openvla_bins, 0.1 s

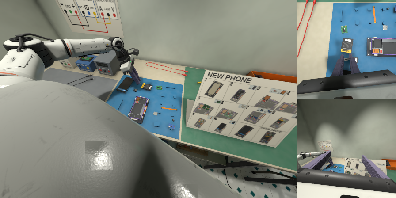R 369 60 23, -20 -74 64, 94 5 35, 128. L -69 -122 677, 36 57 74, -6 80 -59, 21. Base. Head 35 53. Camera 524, 0 -60 -80

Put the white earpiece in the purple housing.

128 128 128 128 128 128 255 131 134 123 128 112 106 37 128 128 128 128 128
